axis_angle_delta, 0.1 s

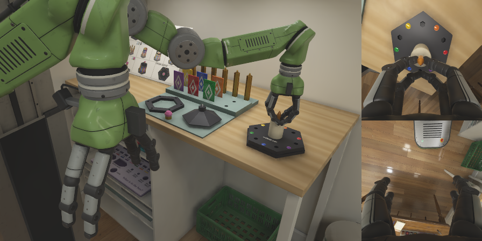R 361 -141 225, 0 0 -100, 0 100 0, 126, tips 18 -74 147, 18 74 147, -18 74 147, -18 -74 147. L 511 467 96, -1 2 -100, 96 26 0, 5, tips 18 7 144, 18 -13 145, -18 -5 145, -18 4 145. Base. Camera 586 -384 501, -40 79 -46, 89 45 1

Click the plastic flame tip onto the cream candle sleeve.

right position: 0.1 0.1 0.0
left position: -0.1 -0.1 -0.9; rotation: -0.91 0.32 -0.26 0.7; gripper: 0.0; thumb: 0.0 -3.0 -2.0; index: -0.1 4.3 -3.0; middle: 0.0 4.1 -3.5; ring: 0.0 -4.1 -3.4
base: 0.0 0.0 0.0
